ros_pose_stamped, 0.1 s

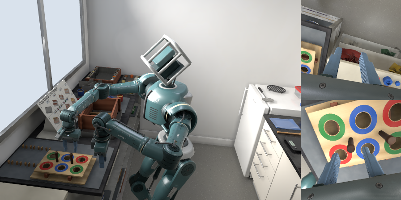R 570 -7 953, 0 0 -100, 90 -43 0, 44. L 448 302 1087, 0 0 -100, 37 93 0, 34. Base. Camera 597 1193 1838, -33 -84 -44, -94 34 6
right_pose: {position: {x: 0.5697, y: -0.0070, z: 0.9531}, orientation: {x: -0.846, y: -0.533, z: 0.001, w: 0.000}}
right_gripper: {position: 0.0438}
left_pose: {position: {x: 0.4483, y: 0.3022, z: 1.0868}, orientation: {x: -0.189, y: -0.982, z: 0.000, w: 0.001}}
left_gripper: {position: 0.0344}
base: {forward: 0.0000, left: 0.0000, turn_left: 0.000}

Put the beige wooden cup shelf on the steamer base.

right_pose: {position: {x: 0.5696, y: -0.0078, z: 0.9528}, orientation: {x: -0.847, y: -0.532, z: 0.000, w: 0.000}}
left_pose: {position: {x: 0.4483, y: 0.3023, z: 1.0868}, orientation: {x: -0.189, y: -0.982, z: 0.001, w: 0.001}}
base: {forward: 0.0000, left: 0.0001, turn_left: 0.000}
